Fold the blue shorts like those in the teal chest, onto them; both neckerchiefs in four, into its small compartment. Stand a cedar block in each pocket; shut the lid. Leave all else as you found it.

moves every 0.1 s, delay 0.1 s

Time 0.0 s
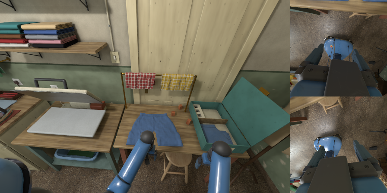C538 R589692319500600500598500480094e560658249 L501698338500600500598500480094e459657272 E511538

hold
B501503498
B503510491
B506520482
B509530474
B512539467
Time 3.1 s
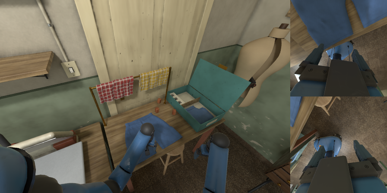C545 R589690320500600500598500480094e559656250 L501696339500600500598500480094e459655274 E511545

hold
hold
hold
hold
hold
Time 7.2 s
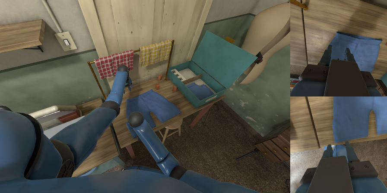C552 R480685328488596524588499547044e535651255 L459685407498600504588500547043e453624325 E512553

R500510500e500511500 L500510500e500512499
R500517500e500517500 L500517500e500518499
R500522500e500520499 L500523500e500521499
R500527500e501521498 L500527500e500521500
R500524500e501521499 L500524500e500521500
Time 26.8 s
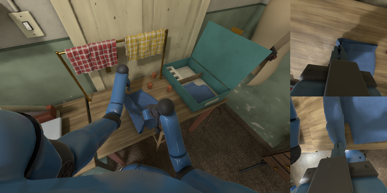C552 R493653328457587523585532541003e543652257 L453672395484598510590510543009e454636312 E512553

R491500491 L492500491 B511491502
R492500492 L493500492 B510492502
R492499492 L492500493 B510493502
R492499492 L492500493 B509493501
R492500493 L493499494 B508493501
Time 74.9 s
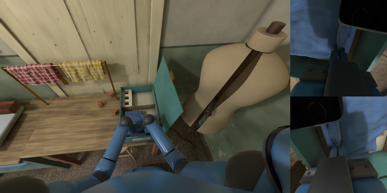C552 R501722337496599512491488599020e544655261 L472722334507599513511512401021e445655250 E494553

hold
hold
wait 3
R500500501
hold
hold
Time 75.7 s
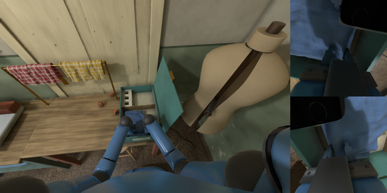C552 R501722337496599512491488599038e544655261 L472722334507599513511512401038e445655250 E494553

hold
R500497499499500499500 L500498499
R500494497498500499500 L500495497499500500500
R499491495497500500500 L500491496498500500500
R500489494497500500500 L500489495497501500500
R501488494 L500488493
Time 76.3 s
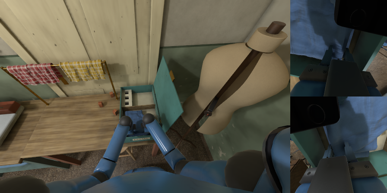C552 R501719335496600508491491599038e544655261 L472719332507599511510510401038e445655250 E494553

R501487493 L501487493499500499500
R500486492 L501486492
R500484493 L500484494
R501481496 L500481496
R500477499 L500477499501500501500
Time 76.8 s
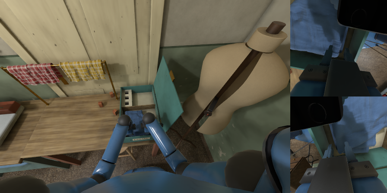C552 R501711332497600508491492599038e545655259 L472711329508599509510508401038e445655247 E494553

R500472502501500500500 L500472501
R500469503 L500469502
R500473503 L500472503501500500500
R499479503 L500479503
R499488502 L500489502
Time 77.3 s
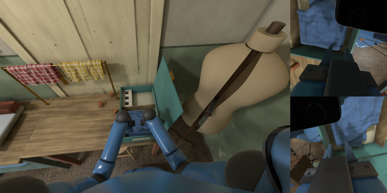C552 R501696333496600509491491599038e544655261 L472696330507599511510511401038e445655249 E494553

hold
L500500500
hold
B500501500
B501505500
B502513500
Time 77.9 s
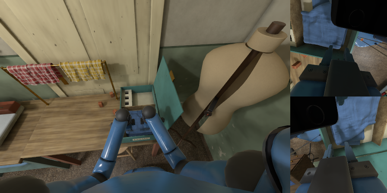C552 R501694333497600509491491599038e543655262 L472694330507599511510510401038e445655249 E494553

R499500500 B503522500
B504531500
B505539500
B506546500
B506551500
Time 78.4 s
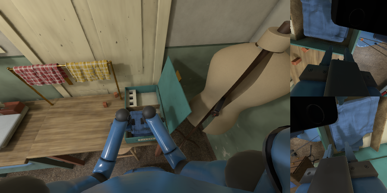C552 R501694333496600509491491599038e540655261 L472694330507599511510510401038e442655249 E494553

B507555500
B508559500
B508561500
L499500500 B508561500
B508561500
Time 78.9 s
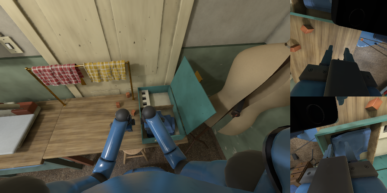C552 R501694333497600509491491599038e540655261 L472694330507599511510510401038e442655249 E494553

B508560500
B507556500
B507552500
B506546500
B505539500
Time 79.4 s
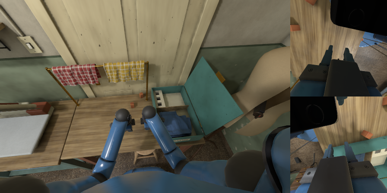C552 R501694333497600509491491599038e542655262 L472694330507599511510510401038e444655249 E494553

B504532500
B503524500
B502515500
hold
hold
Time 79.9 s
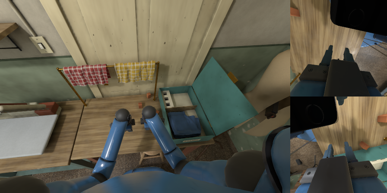C552 R502694333497600509491491599038e545655261 L473694330507599511510510401038e447655249 E494553

hold
hold
hold
hold
B500500500
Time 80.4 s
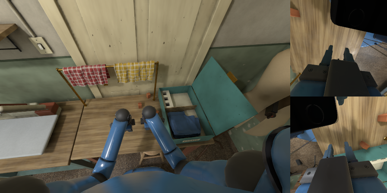C552 R501694333496600509491491599038e543655261 L472694330507599511510510401038e445655249 E494553

R500504500e500504500 L500503500e500504500
R501511500e500511500 L501510500e500511500
R502518500e500518500 L502518500e500518500
R501523500e500521499 L501524500e500521499
R499526500e501521499 L499526500e500521499
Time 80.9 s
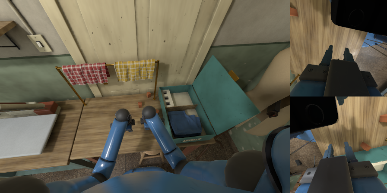C552 R501695333497600509491491599038e543656261 L472695330507599511510510401038e445656249 E494553

R499523500e500520500 L499523500e500520499
R500520499e500520500 L499520499e500520500
R500519499e500520500 L500520499e500520500
R500519500e500520500 L501519500e500520500
R501519500e500520500 L501518500e500520501
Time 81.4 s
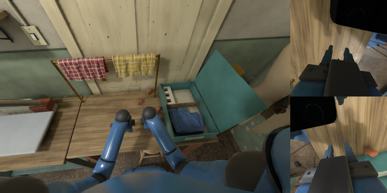C552 R501696333497600509491491599038e544656261 L472696330507599511510510401038e445656249 E494553

R500517500e500520500 L500517500e500520501
R500512500e499519501 L499512500e500519501
hold
R500500500 L500500500
hold
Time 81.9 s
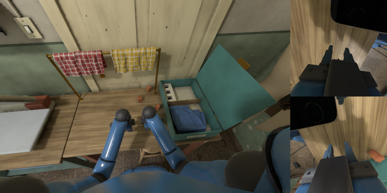C552 R501694333497600509491491599038e544654261 L472694330507599511510510401038e445655249 E494553

hold
hold
R501499503503498500500 L498499503503501501500
R502496507506496501503 L497496506506503501503
R504494510510495502500 L495493510510505502500
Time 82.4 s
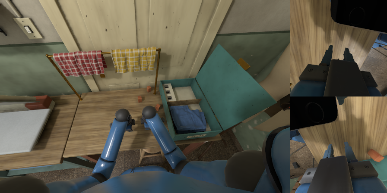C552 R501694334496599512489488599038e544655260 L472694331506599514509513401038e445655248 E494553

R506492513513493502504 L493492513513507502504
R506490515514492502500 L493490513513507502500
R505489515514492502500 L492489514513507503500
R505489516514493502500 L492489516514507503500
R505489517514493502503 L493489515514506502503
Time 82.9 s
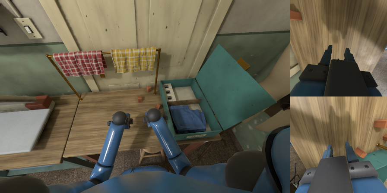C552 R504689342489593534477464590042e548655254 L468689338506593536495536407042e443655243 E494553

R505488517514494503500 L494487515515505501500
R505486517515497504500 L493486516515503500500
R505485517515499505500 L493485517515501499500
R505484518515499505503 L494484517516501498503
R505483519516499505500 L494483518516501498500
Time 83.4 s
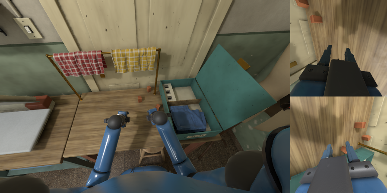C552 R507681351480580557474439575048e552655247 L464681347508580560490561421048e442655236 E494553

R504483520516500506500 L493483518516501498500
R504483519515500506500 L494483518516501498500
R505482518515500505503 L494482518516500498503
R504483518515500505500 L494483516516499498500
R504484517515501505500 L493484515516499498500
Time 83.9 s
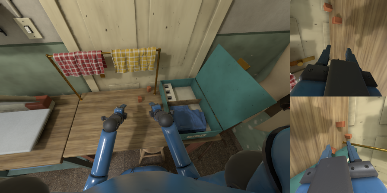C552 R510672362473557577481418554051e553655243 L461672357512557581492582443051e441655232 E494553

R504484516516502505500 L493484515516499498500
R505484516516502505503 L493484515517499498503
R505485516515502505500 L493485515516498498500
R504485515515502505500 L493485515516498498500
R502485515515502505500 L494484514516498498500
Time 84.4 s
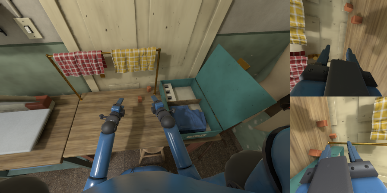C552 R512663371471530591491405528054e553655242 L457663366511530595496595470054e442655232 E494553

R502485515516501505500 L494485514516498498500
R501485514516501505500 L496485514516499499500
R500485513515501505503 L498485513516499499503
R499485513515501505500 L499485512516499498500
R499485513516501504504 L499486512516499498504
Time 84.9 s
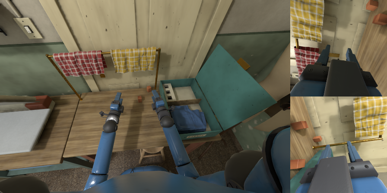C552 R513655379472499596500400499054e551655247 L455655374509499600500600501054e442655236 E494553

R499486512516501504500 L498486512516499499500
R499486512515500505500 L499485512516500499500
R499486512515500505500 L499486512516500499500
R498486512515500504500 L499487512516500499500
R499486512515501504500 L498487512516499498500
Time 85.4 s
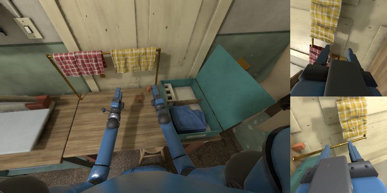C552 R512647386474469591509405470058e548655257 L454647380508469595502595531058e443655247 E494553

R499487513516501504503 L499486512516499498503
R499487513516501504500 L499486513516500499500
R499487513515500505500 L499487513516500499500
R499487513515500505500 L499488513516499499500
R499488512515500504500 L499488513515499499500
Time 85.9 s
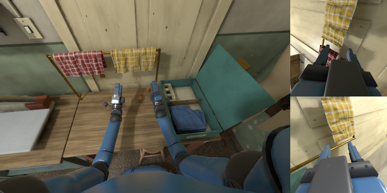C552 R511640393479441578516419444058e543652275 L453640387506441581504581558061e444652265 E494553

R499490510512501503500 L499490510513500499500
R499492507509501502500 L499493507509500499500
L499496503505500500500
R500498500
L500498498500500500500
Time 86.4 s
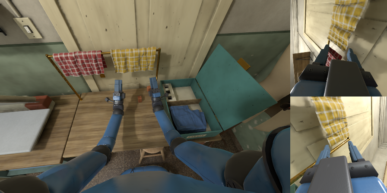C552 R511636397482428567518430431061e541648285 L453636391505428569505569572061e445648277 E494553

hold
L500500500
hold
hold
hold
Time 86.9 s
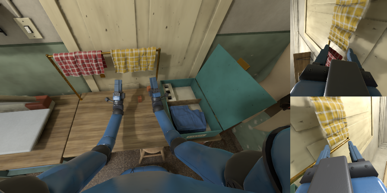C552 R511636397482429568518430431061e541648286 L453636391505428569505570572061e445648277 E494553

hold
hold
hold
R501500500 L501500500
hold
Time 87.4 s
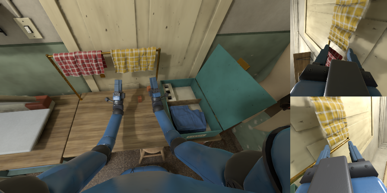C552 R511636397482429568518430431061e541648286 L453636391505428569505570572061e445648277 E494553

hold
hold
R500499504 L499499504
R500499509 L497499509500499500500
R500498515501500501500 L494499514
R499498518 L494498517500499500500
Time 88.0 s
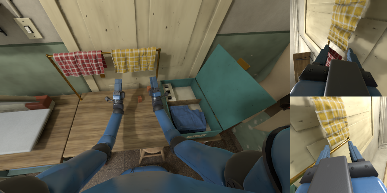C552 R511636400482428567518430431061e540646291 L452636394504428569504570572061e445646282 E494553

R499497518500501500500 L495497518
R499497517 L497497516
R499496515 L498496514500499500500
R498495513 L499495513
R499494511 L499494511
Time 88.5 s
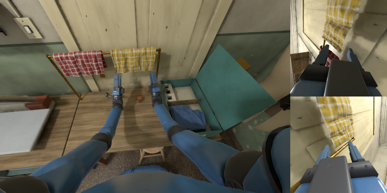C552 R511634409483428567518431430061e537639302 L450634403503428569503569572061e445639292 E494553

R499493508 L499493508
R499492505 L499492505
R500491503 L500491503
R500492501500501500500 L500492501
R500494500 L500494500
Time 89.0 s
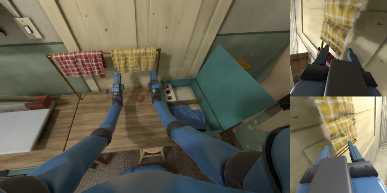C552 R510630412483428567518431430061e537638303 L450630407503428569503569572061e445638294 E494553

L500497500
hold
hold
hold
hold
hold
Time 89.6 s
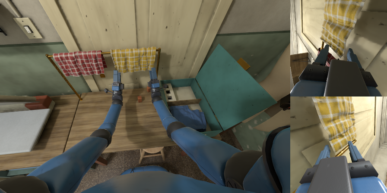C552 R510629413484428567517431430061e537638302 L450629407503428569503570572061e445639293 E494553

hold
R500499499500500500460 L500499500500500500460
R500499500500500500460 L500499500500500500460
R500500500500500500460 L500500499500500500460
L500500499
R500499499500500500460
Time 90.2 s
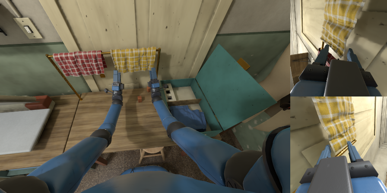C552 R510629413484428567517431430041e537638302 L450629407503428569503570572049e445639293 E494553

R500499499500500500460 L500499500500500500460
R500500500 L500500500500500500466
hold
hold
hold
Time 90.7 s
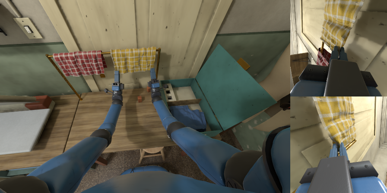C552 R510629412484428567517431430011e537638302 L450629407503428570503570572002e445639293 E494553

hold
hold
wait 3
B496500500
B483500500
B467500500
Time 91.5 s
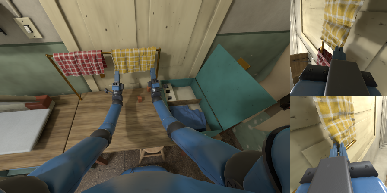C553 R510630412483428568517430430011e537638300 L450630406503429570503570571002e445638291 E494553

B456500500
B455500500
B463500500
B479500500
hold
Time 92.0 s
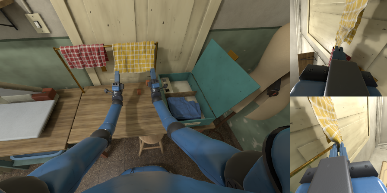C551 R510627414484427567517431429011e537639306 L450628408503428569503569572002e444639297 E494553

hold
hold
hold
hold
hold
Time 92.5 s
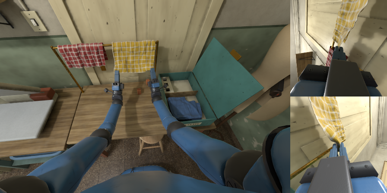C552 R510629412483428567517431430011e537638302 L450630407503428570503570572002e445638292 E494553

hold
hold
hold
hold
hold
